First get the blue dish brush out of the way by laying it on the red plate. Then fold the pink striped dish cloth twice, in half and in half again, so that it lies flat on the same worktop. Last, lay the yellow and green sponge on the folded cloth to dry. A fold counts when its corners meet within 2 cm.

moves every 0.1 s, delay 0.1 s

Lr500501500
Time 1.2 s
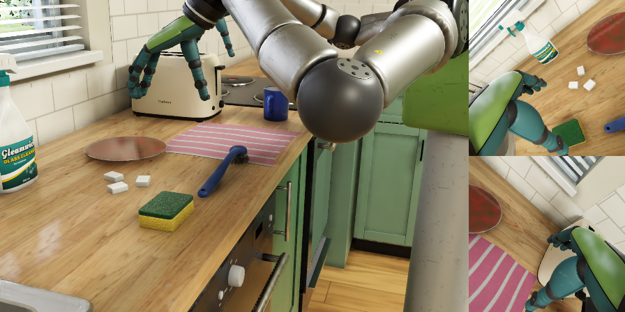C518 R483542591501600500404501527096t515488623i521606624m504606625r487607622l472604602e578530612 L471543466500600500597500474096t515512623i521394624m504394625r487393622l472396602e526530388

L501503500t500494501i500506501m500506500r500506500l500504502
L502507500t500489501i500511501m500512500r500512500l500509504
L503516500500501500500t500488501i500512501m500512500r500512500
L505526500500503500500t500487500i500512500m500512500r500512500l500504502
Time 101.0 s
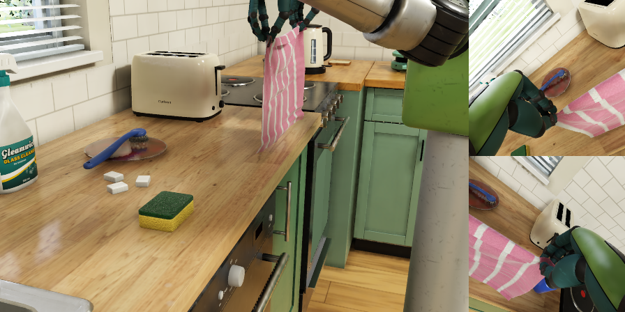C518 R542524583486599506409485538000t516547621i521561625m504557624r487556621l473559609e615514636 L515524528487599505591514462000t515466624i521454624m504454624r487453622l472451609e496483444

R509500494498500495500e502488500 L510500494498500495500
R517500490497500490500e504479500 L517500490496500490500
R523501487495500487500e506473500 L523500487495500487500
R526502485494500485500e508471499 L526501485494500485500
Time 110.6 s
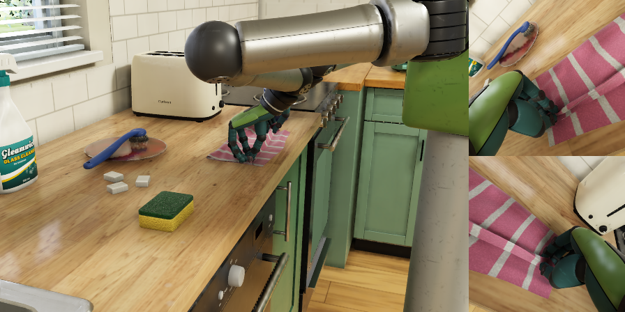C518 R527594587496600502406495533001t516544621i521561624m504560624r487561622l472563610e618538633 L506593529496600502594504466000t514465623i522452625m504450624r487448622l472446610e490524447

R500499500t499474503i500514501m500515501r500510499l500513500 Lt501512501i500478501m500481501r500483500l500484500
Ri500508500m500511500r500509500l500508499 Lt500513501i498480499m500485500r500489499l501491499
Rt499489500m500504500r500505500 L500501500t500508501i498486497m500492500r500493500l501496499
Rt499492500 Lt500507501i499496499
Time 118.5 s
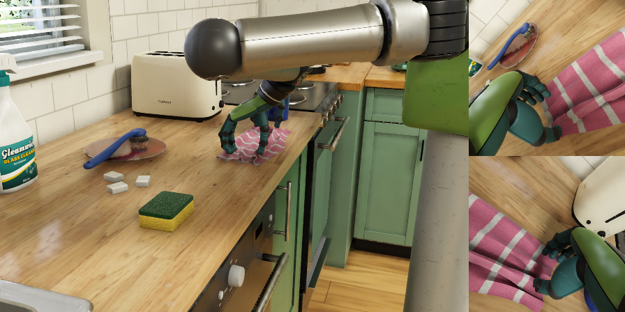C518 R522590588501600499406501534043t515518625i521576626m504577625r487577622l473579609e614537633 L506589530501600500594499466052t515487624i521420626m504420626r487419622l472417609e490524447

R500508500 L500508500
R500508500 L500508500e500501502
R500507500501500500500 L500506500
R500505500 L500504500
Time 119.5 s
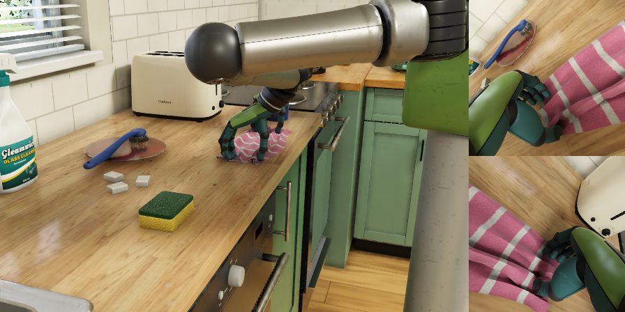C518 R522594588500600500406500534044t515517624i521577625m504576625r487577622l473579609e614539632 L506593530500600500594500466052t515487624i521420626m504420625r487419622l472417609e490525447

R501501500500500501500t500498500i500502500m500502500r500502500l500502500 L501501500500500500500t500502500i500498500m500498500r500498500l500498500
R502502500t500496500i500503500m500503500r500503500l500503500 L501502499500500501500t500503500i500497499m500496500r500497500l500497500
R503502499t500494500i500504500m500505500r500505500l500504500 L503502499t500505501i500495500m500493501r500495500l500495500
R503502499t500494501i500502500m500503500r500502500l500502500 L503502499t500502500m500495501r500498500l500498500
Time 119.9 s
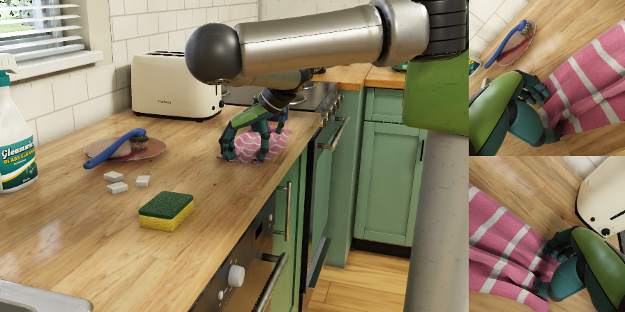C518 R523594588500600500406499534049t515516624i521579625m504579625r487580622l473582609e614539632 L507593530499600500594501466057t515489624i521417625m504417625r487416622l472414609e490525448

R504502499t500491500i500505500m500506500r500505500l500503500 L503502499t500506500i500494500m500492501r500495500l501498500
R504502499t500492500l500503500 L503502499t500506500i500497500m500492501
Rt500492500i500503500m500503500r500503500 L502502499t500507500m500493500
Ll500499500
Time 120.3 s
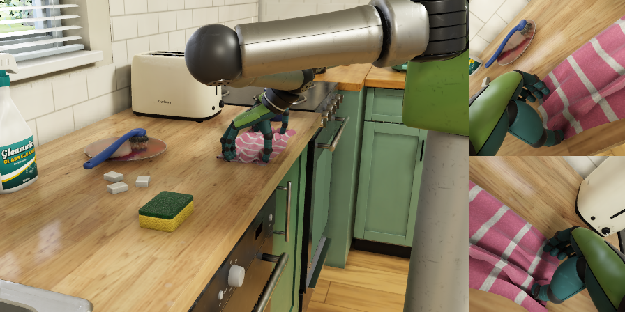C518 R524594587500600500406500534060t515508624i521584625m504584625r487584622l473586609e615539632 L508593529499600500594501466068t515495625i521412625m504411625r487412622l473412609e490525448

Rl500501500 Ll499498500
Lt500496500i500502500m500501500r500505500l499503500
R500500500t500504500i500498500m500499500r500496500l500496500 L500500500500500500500t501488500i500506500m500504500l500504500
Rt500511500i500495500m500498500r500494500l500494500 Lt501480499i500510500m500506500l500504500
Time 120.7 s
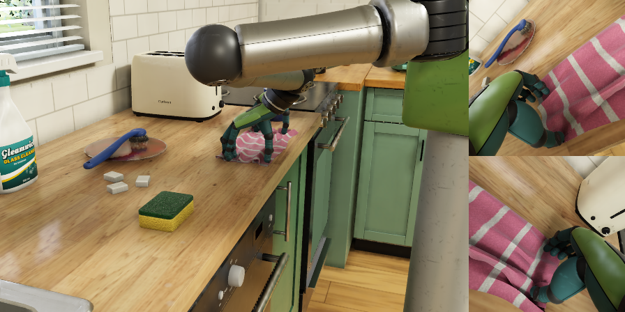C518 R524594587500600500406500534062t515507624i521583625m504584625r487584622l473585609e615539632 L508593529499600500594501466065t515493625i521415625m504410625r487415622l473415610e490525448

Rt501516499i500493500m500496500 Lt501479498i500510500m500508500r500503500l499501499
Rt501514499i500493500m500496500r500496500l500497500 Lt501482497i500511499m500510499r500506500l499503498
R500500500t501512499i500492500m500494500r500495500l500495500 L500500500t501486497i500511498m500511499r500510500l499506498
Rt500509498i500492499m500493499r500493500l500493500 Lt500490497i500511498m500511499r500510500l499508498
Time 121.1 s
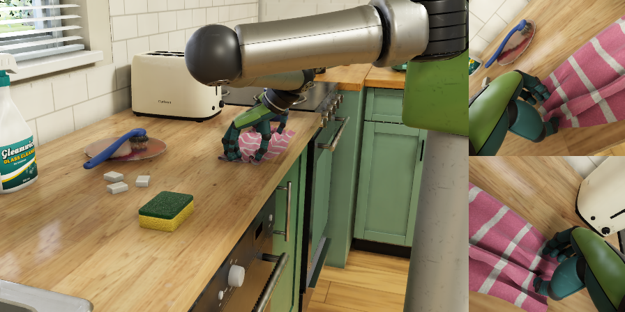C518 R524594587500600500406500534039t516523624i521575625m504579625r487577622l473579609e615539632 L508593529499600500594501466029t516469622i521428625m504421624r487422622l473422610e490525448

Rt500508499i500493499m500493500r500493500l500493500 Lt500492498i500509499m500509500r500509500l499507499
Rt500507499i500494499m500494500r500494500l500494500 Lt500494499i500507499m500507500r500507500l500506500
Ri500495500m500495500r500495500l500495500 Lt500495500i500505500m500505500r500506500l500505500
R500501500t500501500i500499500m500499500r500499500l500499501 L500501500t500501501i500500501m500501500r500501500l500500501
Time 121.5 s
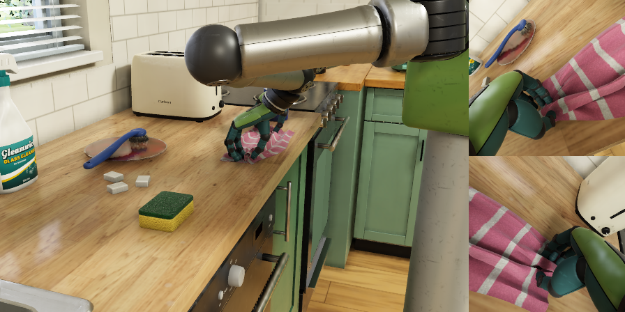C518 R524594587500600500406499534022t516532622i521566624m504571625r487568622l473570609e615539632 L508593529499600500594501466010t517460620i521438624m504432624r487433622l472431609e490525448

R501502501500500499500t499495501i500504501m500503500r500504500l499506501 L500502500t499510503i500492502m500494501r500494500l500496501
R502502500t499487502i500510501m500505501r500508500l500508500 L500502499t499518503i500489501m500494501l500493500
Rt499486502i500511501m500507501r500508500l500507500 L501501499t499519503i500487501m500493501r500492500l500494499
R503502500t500488501m500504501l500504499 Lt499511502i500492501m499497501r500498500l500497499
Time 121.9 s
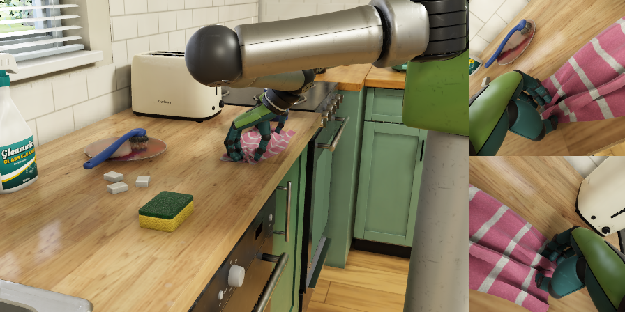C518 R525594587500600501406500534036t515522624i521573625m504575625r487575622l473578610e615539632 L508593529499600500594501466033t516476624i521429625m504427624r487426622l472424610e490526448

R503502499t500490500i500507500m500505500r500503500l500504500 L501502500t499505501i500493501m499496501r500498500l500498500
R503502499t500490500i500506500m500504500r500503500 L502502499t500506500i501493500m499495501r500497500l500496500
R503502499t500492500i500507500m499505500r500503500l500504500 Lt500508500i501491500m500492501r500495500l500494500
R504502499t500490500i500508500m499507500r500505500l500504500 L501502499t500509500l500496500
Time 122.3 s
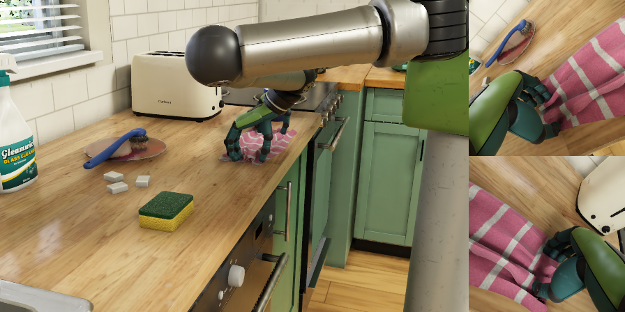C518 R526594587500600501406500534053t515512624i521581625m504580625r487579622l472582610e616539633 L509593529498600500594502466047t515483624i521421625m504422625r487422622l472420609e490526448

R504502499t500491500i500507500m499508500l500507500 L501502499t500507500i500494500m500493501r500497500l500496500
R503502499t500489499i500509499m500509500r500506500 L502502499t500509500i500496500m500491501r500495500l500496500
R503502499t500490499m500508500l500505499 Lt500509499i500499500m500490500l501495500
R503502499t500490499i500510499m500510500r500508500l500504499 L501502500t500510499i500498500m500489500r500494500l500495500
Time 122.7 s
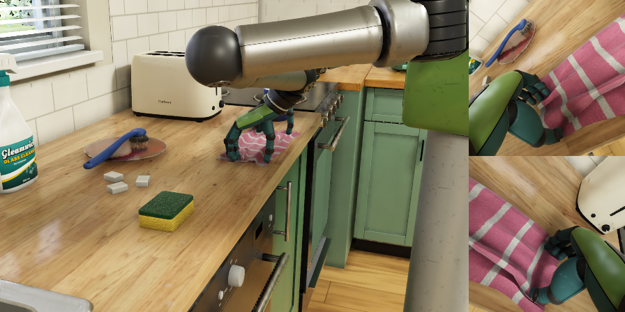C518 R527594586500600501406500534073t515502624i521591625m504589625r487586622l472590609e617540633 L509593529498600500594502466063t515493624i521415625m504415625r487416622l472413609e490526448

R503502499t500490499i500504500m500509500r500505500l500504498 L501502500t501509499i500498500m500490500l500498500
R503502499t500489499i500503501m500512500r500509500l500506498 L502502500t500505500i500494500m500488500r500493499l500495498
R503502499t500487499i500504501m501511500r500507500l500505498 Lt500502501i500493500m500490500l500494498
R502497499i500503501m501512500r500507499l499507497 L501497499t500501501i500493500m500489499r500492500l500493497
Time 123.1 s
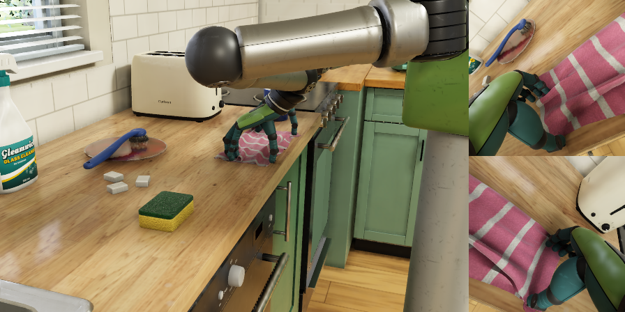C518 R528594586500600501406500534094t515490623i521597625m504600625r487595622l473594607e617540633 L510593529498600500594502466080t515501624i521409625m504403625r487409621l473409609e490526448

R501491499t500496499i500505500m501509499r500506499 L501491499t500504501i500492500l499493497
R500484500t500502501i500505500m500507500r500508500l499507496 L500484500t500504500m500495500r500493500l499493497
R499479501t500502501i500505499m500501501l500507496 L499479501t500508499i499494500m500497501r501490500l499490495
R499483501t500502501m500498501r500505500l500507496 L499483501t500508498i500493499r501490500l499491495
